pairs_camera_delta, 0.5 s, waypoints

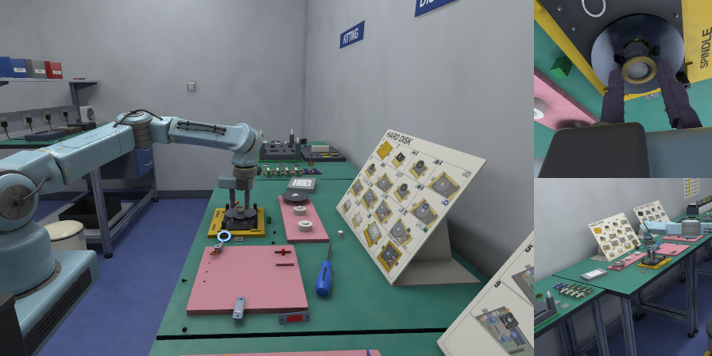R -66 80 945, -1 96 28, -99 -5 14, 31. Base. Camera 1219, 0 -96 -29

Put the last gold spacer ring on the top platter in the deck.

position x=+2 y=+7 z=+5 rotation rx=+4.0 ry=-0.1 rz=-1.2 grip=-31
